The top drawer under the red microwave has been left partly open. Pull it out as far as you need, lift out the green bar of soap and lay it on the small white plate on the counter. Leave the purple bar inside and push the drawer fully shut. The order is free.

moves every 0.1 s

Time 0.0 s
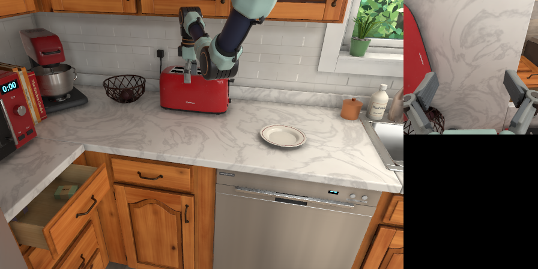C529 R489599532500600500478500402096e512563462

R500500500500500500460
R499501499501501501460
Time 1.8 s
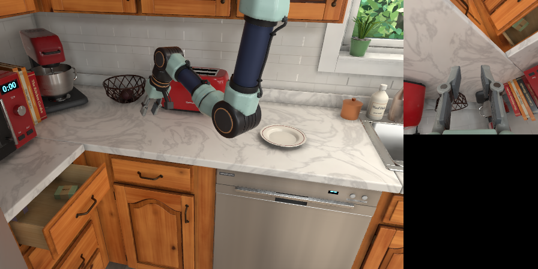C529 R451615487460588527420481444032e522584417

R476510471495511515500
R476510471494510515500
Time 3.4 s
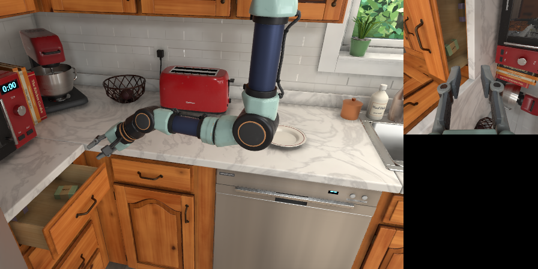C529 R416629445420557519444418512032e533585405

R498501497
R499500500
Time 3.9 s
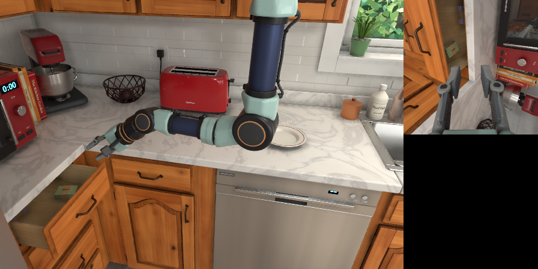C529 R416629445419556518445417512032e533585405

R500506500e500505500
R500511500e500512500
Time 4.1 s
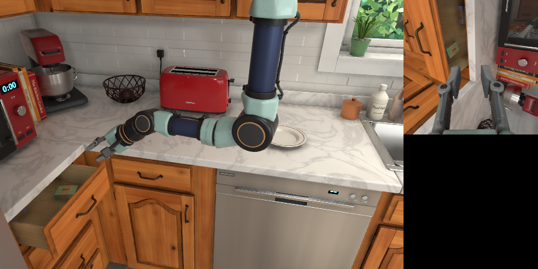C529 R416631445419556518445417512032e533586406

R500516500e500518500
R500520500e500521500
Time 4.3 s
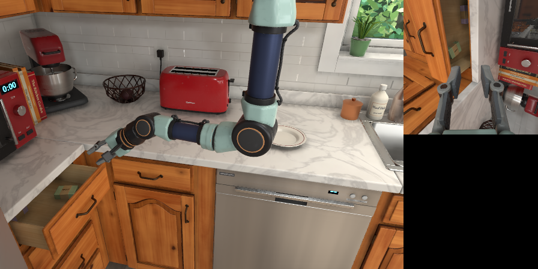C529 R416635445419556518445417512032e533589406

R500525500e500522500
R500528500e499522500
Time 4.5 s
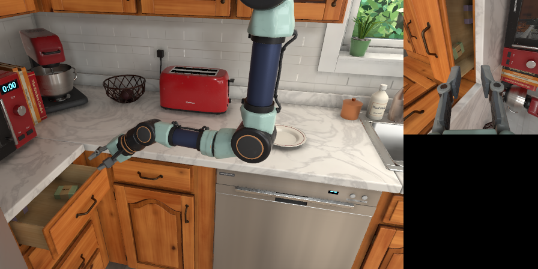C529 R416639445419556518445417512032e533594406

R500525500e500522500
R500522500e500521500
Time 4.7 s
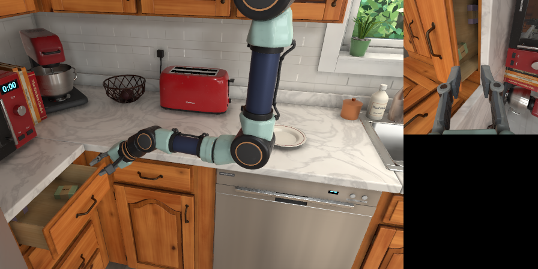C529 R416646445419556518445417512032e533599406

R500520500e500521500
R500520500e500521500
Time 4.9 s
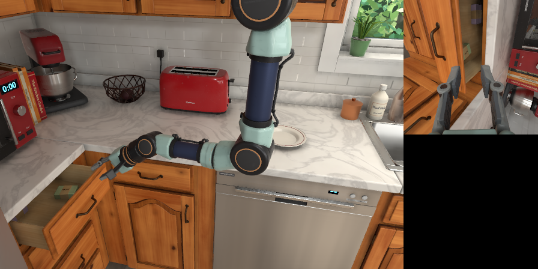C529 R416650445419556518445417512032e533603406

R500521500e500521500
R500521500e500521500
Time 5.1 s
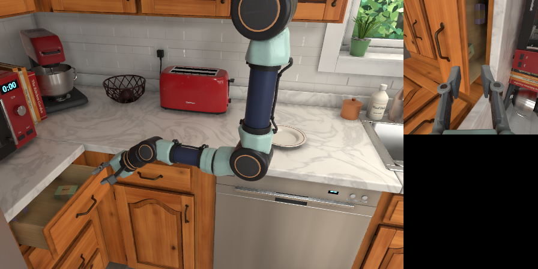C529 R416655445419556518445417512032e533608406

R500520500e500520500
R500519500e500520500
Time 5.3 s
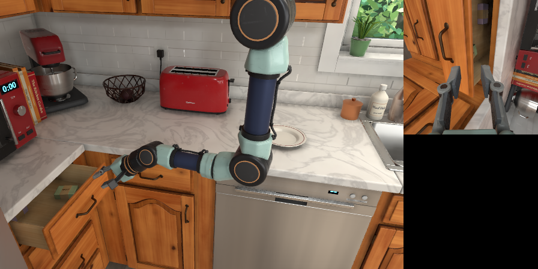C529 R416659445419556518445417512032e533612406

R500520500e500521500
R500521500e500521500
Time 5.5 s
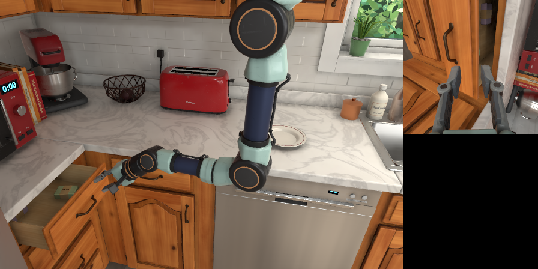C529 R416664445419556518445417512032e533617406

R500521500e500521500
R500521500e500521500
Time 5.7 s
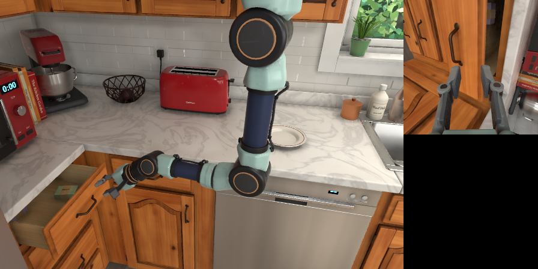C529 R416668445419556518445417512032e533621406

R500521500e500521500
R500520500e500521500
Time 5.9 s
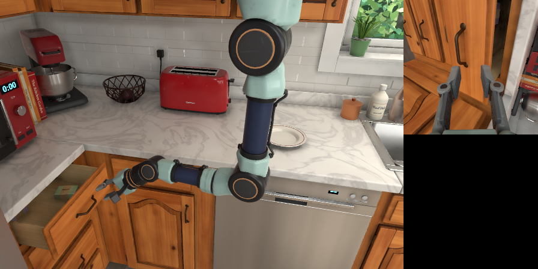C529 R416673445419556518445417512032e533626406

R500519500e500521500
R500520500e500521500
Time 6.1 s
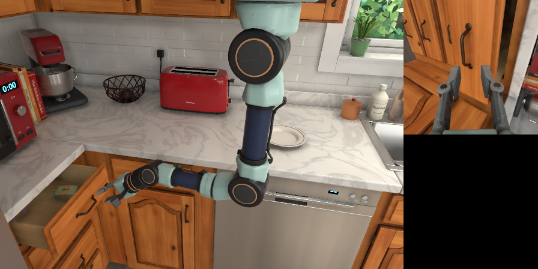C529 R416676445419556518445417512032e533630406

R500517500e501521500
R500511500e501517500
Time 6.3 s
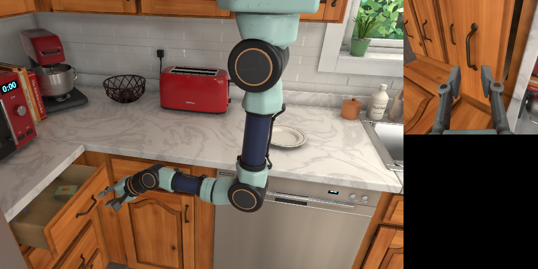C529 R416680445419556518445417512032e533635406

R500506500e501509500
hold
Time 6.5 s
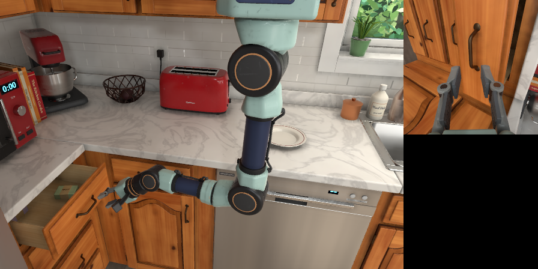C529 R416681445419556518445417512032e533637405

hold
hold
R500501500
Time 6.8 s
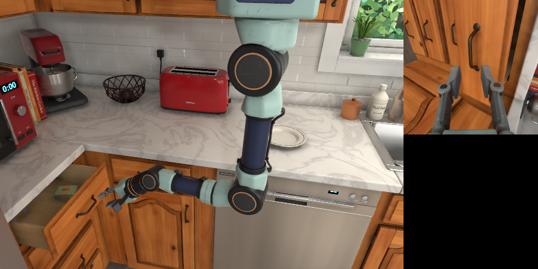C529 R416681445419556518445417512032e533637406

R495504501
R489508501
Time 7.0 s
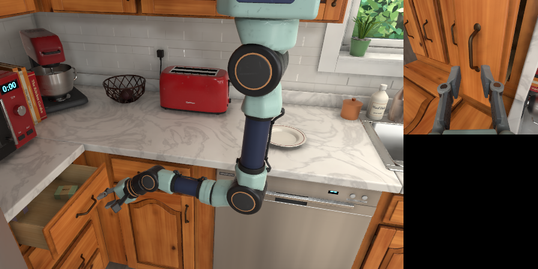C529 R415682445419556518445417512032e532637406

R481513502
R476517502
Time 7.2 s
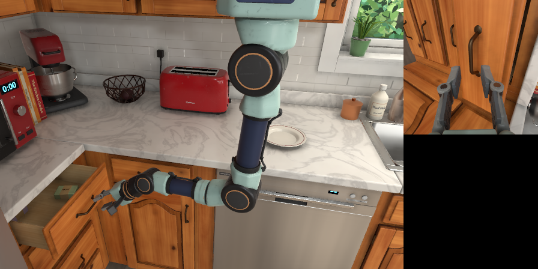C529 R410685445419556518445417512032e528637407

R476516503
R480513503
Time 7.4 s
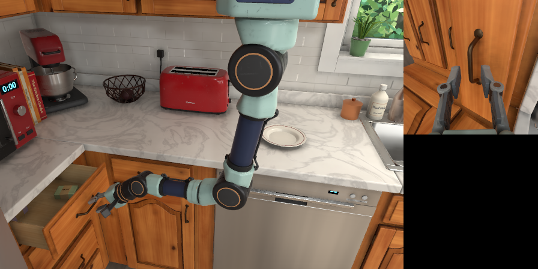C529 R405689446419556518445417512032e522636409

R486511502
R489508502
